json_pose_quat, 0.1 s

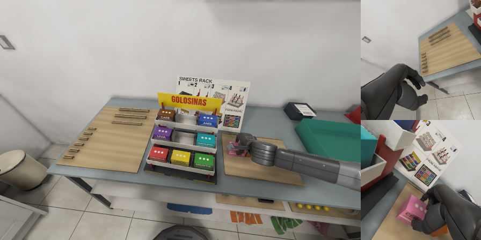R 500 -242 60, 21 -1 -98, 98 -7 21, 30, tips 15 16 125, 15 78 126, 6 44 74, -10 40 66, -22 39 59. L 167 480 291, 0 0 -100, -96 -29 0, 18, tips 13 -29 124, 21 -62 125, 4 -62 125, -10 -40 66, -22 -39 60. Base. Camera 85 8 611, 73 7 -68, 9 -100 0
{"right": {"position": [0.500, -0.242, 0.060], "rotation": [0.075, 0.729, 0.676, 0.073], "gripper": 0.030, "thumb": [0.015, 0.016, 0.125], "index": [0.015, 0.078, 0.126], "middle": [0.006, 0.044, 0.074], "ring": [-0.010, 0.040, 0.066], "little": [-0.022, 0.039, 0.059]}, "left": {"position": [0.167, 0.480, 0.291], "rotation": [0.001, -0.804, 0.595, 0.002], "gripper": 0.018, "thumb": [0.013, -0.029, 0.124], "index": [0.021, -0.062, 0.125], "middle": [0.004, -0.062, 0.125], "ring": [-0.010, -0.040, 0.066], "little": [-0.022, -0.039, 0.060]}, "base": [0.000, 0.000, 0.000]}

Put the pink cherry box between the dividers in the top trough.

{"right": {"gripper": 0.013, "thumb": [0.017, 0.036, 0.121], "index": [0.018, 0.056, 0.121], "middle": [0.006, 0.044, 0.071], "ring": [-0.010, 0.040, 0.063], "little": [-0.021, 0.039, 0.057]}, "left": {"position": [0.166, 0.480, 0.291], "thumb": [0.014, -0.029, 0.125], "middle": [0.005, -0.062, 0.125], "ring": [-0.010, -0.040, 0.067], "little": [-0.021, -0.039, 0.060]}}
